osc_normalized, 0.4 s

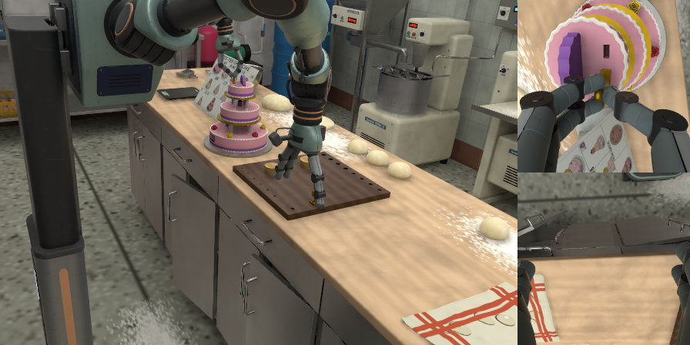R 359 -359 266, 0 0 -100, 0 100 0, 126, tips 0 -75 146, 12 74 147, -12 74 147. L 628 538 289, 16 -15 -98, -92 33 -20, 0, tips 0 6 144, 12 -7 146, -12 -6 146. Base. Camera -199 -1141 727, 46 79 -41, 88 -48 6

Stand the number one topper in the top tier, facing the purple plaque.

[0.000, 0.000, 0.000, 0.000, 0.000, 0.000, -1.00, 0.000, 0.000, 0.000, 0.000, 0.000, 0.000, 0.000, 0.000, 0.000, -0.004, 0.000, -0.019, 0.000, 0.000, 0.000, 0.99, 0.000, 0.065, 0.024, 0.000, -0.060, 0.024, 0.000, -0.052, 0.018, 0.000, 0.000, 0.000]
